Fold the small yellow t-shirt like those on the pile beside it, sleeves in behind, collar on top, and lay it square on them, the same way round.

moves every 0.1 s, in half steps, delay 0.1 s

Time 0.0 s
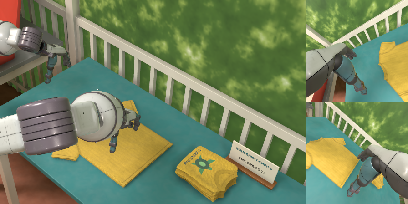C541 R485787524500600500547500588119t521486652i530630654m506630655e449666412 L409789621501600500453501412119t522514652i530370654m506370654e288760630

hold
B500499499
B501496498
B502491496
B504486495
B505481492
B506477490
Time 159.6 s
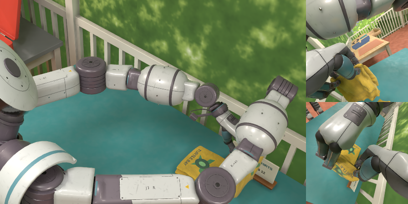C541 R612783520528593476429537560003t523548652i529571654m506570653e555748435 L594782500528593476429537560002t522450651i530427654m506428653e453747563

R514512488 L515512486e509516485
R512518490496500497500 L512518490e506518487
R512520490498500498500 L510520492498500498500e506518489
R510526492498500498500 L510526492
R510530492 L510530492498500498500
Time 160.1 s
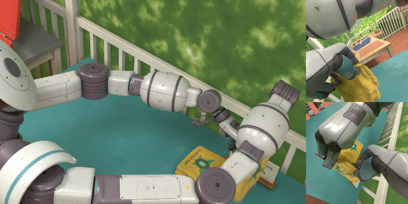C541 R616787517530592474430540559003t523548652i529571654m506570653e555749435 L597787497530592474430540559002t522450651i530427654m506428653e456751559

R507530493498500498500 L508530491
R507532493 L505532495
R505534497t501521492 L505532497498500498500
R505534497 L505534497
R503532496 L505534497
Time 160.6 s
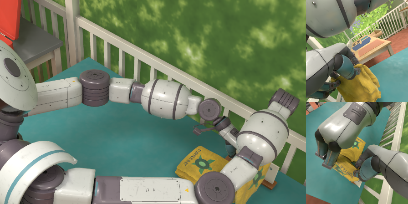C541 R617795516531591473431541559003t523548652i529571654m506570653e555752433 L599795496532591473431542559002t522450651i530427654m506428653e457757556

R503532496498500498500 L503530496
R500530498e499506494 L500528498e498514498
R500524500 L500526498e496512497
R500514500 L500516500498500500500e498508500
Le498504500
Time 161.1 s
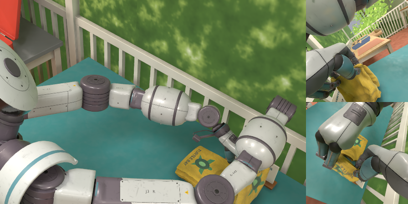C541 R618802515532591472431542559003t523548652i529571654m506570653e555754432 L600802495532591473431542559002t522450651i530427654m506428653e457762555

hold
hold
hold
hold
L500500502
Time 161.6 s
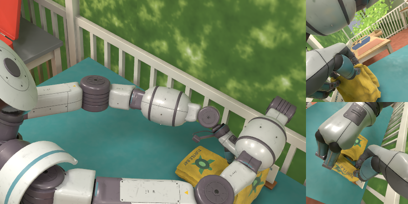C541 R618803515532591473431542559003t523548652i529571654m506570653e555755432 L600802495532591472431542558002t522450651i530427654m506428653e457762555

hold
hold
hold
hold
hold
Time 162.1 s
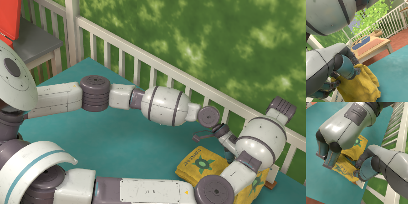C541 R618803515532591473431542559003t523548652i529571654m506570653e555755432 L600802495532591472431542558002t522450651i530427654m506428653e457762555

hold
hold
hold
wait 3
R493500505 L495500505
R488500510 L488500510500500498500
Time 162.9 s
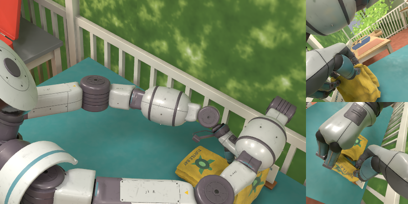C541 R618803515532591473431542559003t523548652i529571654m506570653e555755432 L600802495532591472431542558002t522450651i530427654m506428653e457762555

R485500514498500498500 L483500513
R483500515 L483500515498500498500
R481500515 L483500515
R483500513498500500500 L483500515498500500500
R483500515 L481500515498500500500
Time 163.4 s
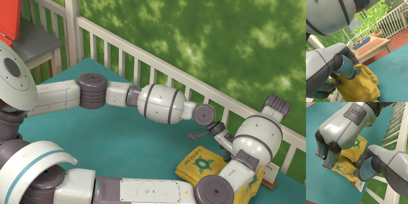C541 R614803518533590472431543559003t523548652i529571654m506570653e555755433 L596802499533590472431544558002t522450651i530427654m506428653e453764560

R481500517498500498500 L481500517
R478500518 L478502518498500498500
R478500518 L478500518
R478502518498498500500 L479502516498500498500e479502527
R478502518498500498500 L478500518
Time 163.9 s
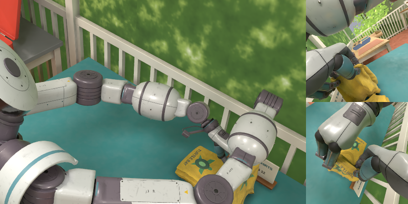C541 R609803523534589471432545558003t523548652i529571654m506570653e554756434 L590802503535589471432545557002t522450651i530427654m506428653e447765568

R476500520498500498500 L476502518498502500500
R476500520 L476502520496502497500
R476500520498500498500 L476500520
R476500520e500496508 L476500522
R476500522498500498500e500494510 L478498520498500498500
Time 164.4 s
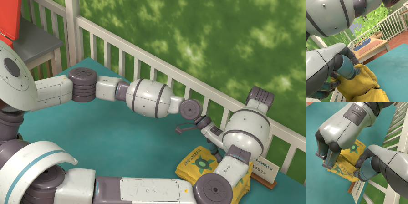C541 R603803527536588470433547557003t523548652i529571654m506570653e554757436 L585803507536588470433547557002t522450651i530427654m506428653e442767573

R476500520 L476502520
R476502520498500498500 L476502520
R476500520 L476500522498500498500e475504526
R476500522498500498500 L476500520e473506523
R474502522 L476504522496500497500e471510523
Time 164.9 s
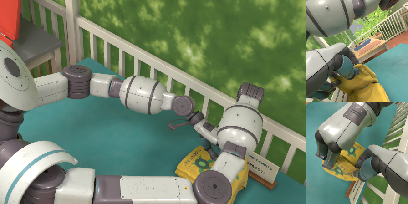C541 R597803533537587469434549557003t523548652i529571654m506570653e554757439 L579803513538587469434549557002t522450651i530427654m506428653e434769581

R476502522496500497500 L476504520496500497500e472518519
R474510520495500495500 L474510522494500497500e468526518
R476514522495498495500 L474514520495502495500
R476518522495500495500 L475518524495500495500
R476524522495500495500 L476526522495500495500
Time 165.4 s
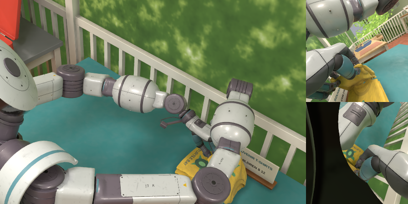C541 R590805538541585466435553555003t523547652i529571654m506570653e553758443 L572805518541585466436553555002t522450651i530427654m506428653e426775585

R476526522495500495500m501493497 L476526522495500495500
R476528520497500495500 L476530520495502495500
R476530520497500495500 L478530518495500493500
R478530518495500493500 L478530518495500493500
R478528518495500493500 L479528516495500495500e471536503
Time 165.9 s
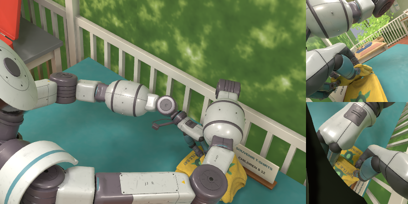C541 R585811543544582463438558553003t523547652i529571654m506569653e552760446 L567811523544582463438558553002t522450651i530427654m506428653e420785586

R481524517497500495500 L481526517495500495500
R481524515497500495500 L481522517497500495500
R481522515497500495500 L481522515497500495500
R481520515497498495500 L483520515496500497500
R483518515496498497500e497500516 L483522515496500497500
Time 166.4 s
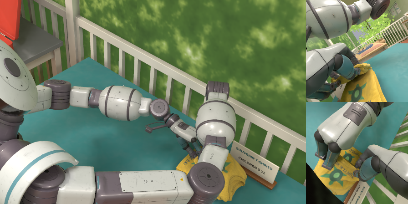C541 R580818547548578460441563551003t523547652i529571654m506569653e551763451 L562817527548578460441563551002t522450651i530427654m506428653e412794586

R485518514496500497500 L485518514496500497500
R488518512 L486518512497500495500
R486518512498500498500 L488514510497500495500
R486516510497500495500 L488518510496500497500
R488514510497500495500 L488516510496500497500
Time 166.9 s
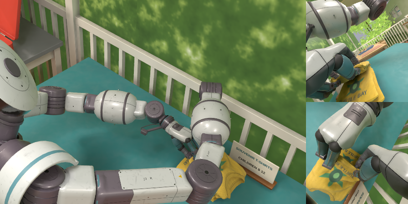C541 R576822550550576458442565549003t523547652i529571654m506569653e550764454 L558822530551575458443566549002t522450651i530427654m506428653e407802585

R490514510496500497500 L488516510
R490514510498500498500 L490514510499500496500
R490514508498500498500 L490512508
R491512506498500498500 L490514508496500497500
R491510506498500498500 L493510507e491510496
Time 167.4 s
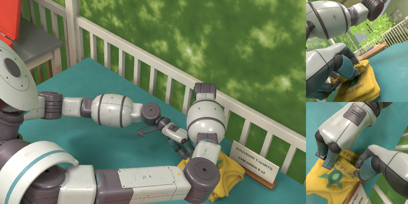C541 R573826552552573456444568547002t523547652i529571654m506569653e549766458 L555826533553573457444568548002t522450651i530427654m506428653e403808583

R493510507498500498500 L493512505498500498500e493508497
L497504504
hold
hold
hold
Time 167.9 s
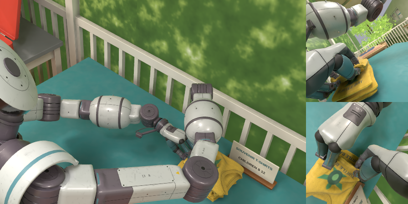C541 R572828553553572455445569547002t523547652i529571654m506569653e548767459 L554828534554572456445569547002t522450651i530427654m506428653e402809582

hold
R497500504 L500500502
R497502507498500500500 L497500506498500500500
R494502509 L497500507
R494502511 L496502509
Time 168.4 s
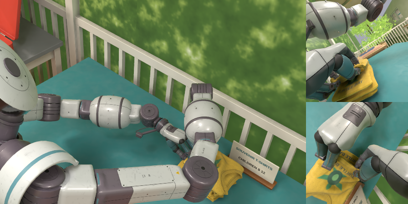C541 R572828554553572455445569547002t523547652i529571654m506569653e548767460 L554828534553572456445570547002t522450651i530427654m506428653e402809582

R494502511498498498500 L498502510498500500500
R494502511 L497504507
R494502509 L497504507
R494504509 L497504507498500500500
R492506509498500500500 L497504507
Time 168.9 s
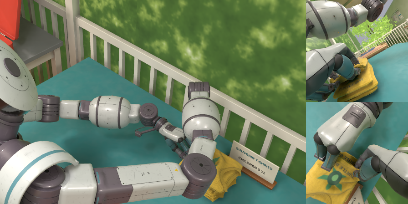C541 R571828556554571455445570545002t523547652i529571654m506569653e547767463 L553828536554571455445570546002t522450651i530427654m506428653e401810582

R492506509498498500500 L495506505498498502500
R493506507498498500500 L495504505498498500500
R493506505 L493506503
R493508503498500500500 L493508503498500500500
R493508503 L495508503
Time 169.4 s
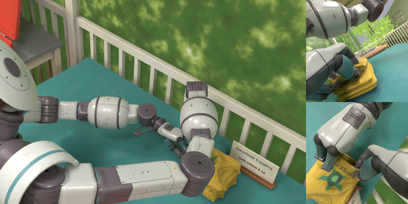C541 R569830558554570454445571544002t523547652i529571654m506569653e546768465 L552830537554570454445571544002t522450651i530427654m506428653e399812581

R494510501498498500500 L496510501498498500500
R496510501498498500500 L496508499
R498508502 L496508499498500500500
R498506502 L498506502498500500500
hold
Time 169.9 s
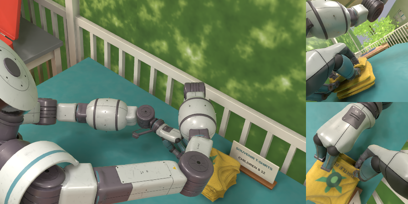C541 R568832559555569454445572542002t523547652i529570654m506569653e545769467 L551832538554570453445572543002t522450651i530427654m506428653e397814580

hold
hold
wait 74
R498500500498500500500 L498500502
R498500502 L496500501
R495500503 L495502503
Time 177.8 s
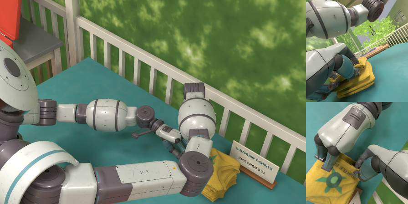C541 R567832559555569453445572542002t523547652i529570654m506569653e545769467 L551832538555569453445572542002t522450651i530427654m506428653e397814580

R495500503 L495502503
R495498503t500515495i500490497m500497499 L497500504t501489496i500511496m500503498
Rt499504499i501497499m500501500 L498498502t500501500i500503499m500499500
R498496502t498493501i501506501m499507501 L498496502t499512502i500495500m500493501
R498496502t498496501i501503501m499504501 L497496504t499510502i500497500m500496501
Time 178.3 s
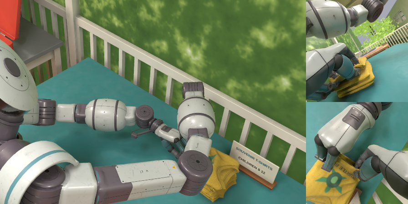C541 R566832559555569453445572542005t523546653i530571654m506571654e545769468 L550832538555569453445572542005t522452651i530427654m506427653e396814581

R497496504t499492501i500505501m500506501 L497496504t500512502i500493501m500494501
R498496502t500497500i500501500m500501500 L498496502t500505501i500497501m500498501
R498498502t500495500i500504500m500504500 L498496500t500505500i500495500m500495500
R498496502t500500499i500500499m500500499 L498496502t500501500i500499500m500499500
R493498507t500497500i500503500m500503500 L491496506t500503500i500496500m500496500e490494510
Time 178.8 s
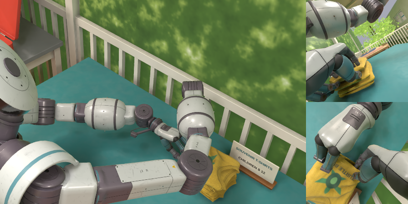C541 R566831560555569453445572542018t521539653i530576655m506577655e545769468 L549831539555569453445572542024t521465653i530420655m506420655e396814581

R486496512t500499500i500501500m500501500 L486498512t500501500i500498500m500499500
R481498515t500495500i500505500m500505500 L483498515t500504500i500495500m500495500
R483496515t500498500i500502500m500502500 L483498515t500501500i500499500m500499500
R483498513t500496500i500505500m500504500e495494513 L483498515t500504500i500497500m500496500
R483498515t500498500i500502500m500501500 L483498513t500502500i500499500m500499500
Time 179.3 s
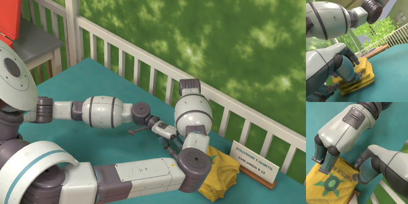C541 R562830562555569453445572542026t521535653i530581655m506581654e544769470 L546831542555569453445572542032t521468653i530415655m506415655e392813583

R483498515t500495500i500505500m500505500 L483498515t500504500i500497500m500497500
R483498515t500498500i500501500m500502500 L483498515t500501500i500499500m500499500
R483498513t500496500i500504500m500504500 L483498515t500503500i500497500m500497500
R483496513502500502500t500498500i500501500m500501500 L481496513502498500500t500501500i500499500m500499500
R484490509505502505500t500495500i500505500m500504500 L472490511503496507500t500503500i500497500m500497500e470474531
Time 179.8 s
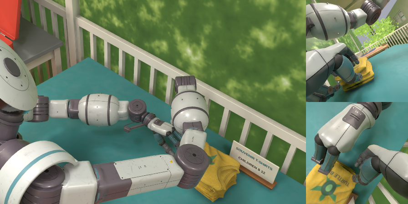C541 R558830566555569453445572542036t521530653i530586655m506586654e542768474 L541830546555569453445572542039t521472653i530412655m506412655e387813585

R485480505511502508500t501498500i500501500m500501500 L462482509506496513500t501502500i500499500m500499500e462450550
R486476499514504511500t501496500i500504500m500504500 L456474508507494516500t501503500i500497500m500497500e461436558
R488474498514504511500t500499500i500501500m500502500 L454474506507494518500t500501500i500499500m500499500e461430554
R490470498512504510500t500496500i500504500m500505500 L456468506505494517500t500503500i500497500m500497500e464422552
R487462502512504510500t500498500i500501500m500501500 L458460508505494517500t500502500i500499500m500499500
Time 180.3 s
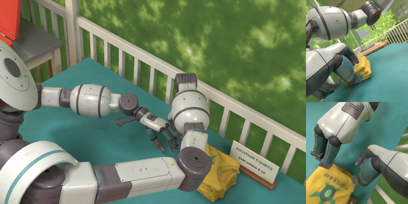C541 R554825567548577459441563550044t521526653i530590655m506590654e544768469 L531825548548578460435563542045t521475653i530409655m506409655e377798598

R486462499514504513500t500496500i500504500m500503500 L456460508507492518500t500504500i500497500m500497500
R488458498514504511500t500498500i500501500m500501500 L456458508509492518500t500501500i500499500m500499500
R488458498512504510500t500496500i500504500m500504500 L456458506507494516500t500503500i500497500m500497500
R488458500512504510500t500499500i500501500m500501500 L456458506507494516500t500501500i500499500m500499500
R487460502512506512500t500497500i500503500m500503500e510490479 L456460508507492518500t500503500i500497500m500497500
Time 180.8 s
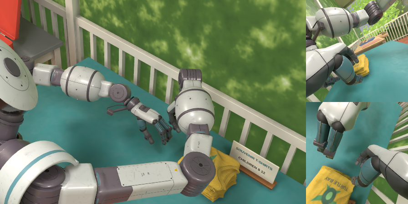C541 R550816568540585466438553558051t521522653i530594655m505594654e546767464 L521816550540585467425552541051t521478653i530406655m506406655e371778608

R487460502512506512500t500499500i500501500m500501500 L458456508507492518500t500501500i500499500m500499500e477400526
R488460500512504512500t500497500i500503500m500503500 L456458506509492516500t500503500i500497500m500497500
R490462498512504510500 L460458505508494514500
R494474499509502508500 L473474503504496511500
hold
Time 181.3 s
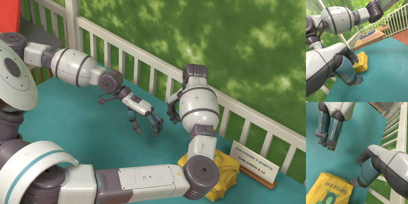C541 R547806568530592474435539565058t521519653i530597655m505598654e548765459 L509806552531592475416539538058t521481653i530403655m506402655e365756613

hold
hold
hold
hold
R498498498
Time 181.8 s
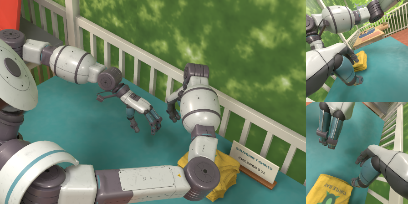C541 R547805568529593476435537566059t521518653i530598655m505598654e549765459 L508805552529593475415536538059t521482653i530402655m506402655e364754614

hold
L500500500
hold
hold
hold
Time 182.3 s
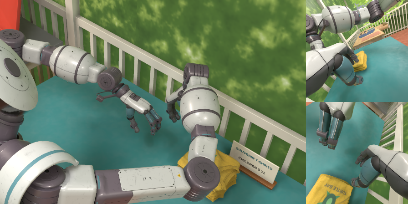C541 R547804568529593476435537566059t521518653i530598655m505598654e549765458 L508805552529593475415536538059t521482653i530402655m506402655e364754614

R496494491502506500500t500497500i500503500m500503500 L491496502502498500500t500503500i499497500m500497500
R493490480504510501500t500493500i500506500m500506500 L483492505502496502500t500507500i499494500m500494500
R493486472506512501500t500490500i500509500m500509500 L476488508503494505500t500509500i500491500m500491500
R493484470506512501500t501489500i499510500m500510500 L472488507503492507500t500511500i500490500m500490500
R494482468506514501500t501489500i499511500m500511500 L472486509503492507500t501511500i500489500m500489500
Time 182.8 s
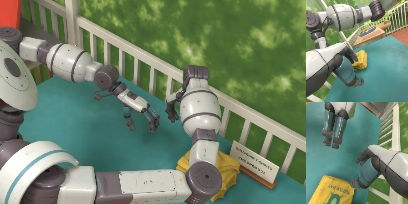C541 R545802563526594477440535572079t521509653i530607655m505607655e550766452 L503803553527594478412533535078t521491653i530393655m506393655e360750614

R494484466506514503500t500489500i500511500m500511500 L472488509501492506500t501511500i500489500m500489500e477472502
R494484464506516503500t500489500i500511500m500511500 L472486511503492507500t500511500i500489500m500489500
R495484462507516503500t500490501i500510500m500511500 L470486511503492507500t500511500i500490500m500490499
R496482458508518501500t500490499m500510500 L468486510503492507500t500510499m500490499
R496482457508518501500t500492498i500506499m501508500 L468486510503490507500t500508498i500495499m500491499
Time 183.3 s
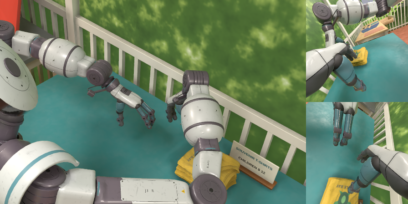C541 R543798554522595479450529582114t521491653i530625655m505625655e552766439 L495799556523595482408528529113t521509653i530375655m506375654e353744614

R496480457508518501500i500505499 L468484510503490507500t500505499i500495499m500494500
R497482453509518504500 L465484512502490509500
R499484451509520504500m500501500e503490429 L465486512502490509500
R501484449509520504500 L465486512504490509500
R501482449507520503500 L465486512504490509500e474476497
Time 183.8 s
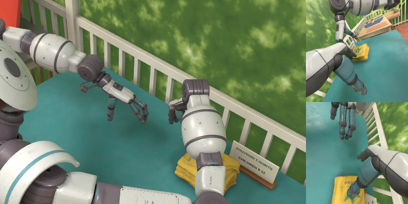C541 R543794544517597483463522590119t521486651i530628654m506630655e553765425 L487796559519597485405522522119t521514652i530370654m506369654e347740614

R502484447507520503500 L465486514502490509500e470476496
R502488445510522502500 L465488514502488509500
R504490446510522502500 L467488514502488509500
R504492444509522504500 L467490512504490509500
R504492444509522504500 L469490513504488509500
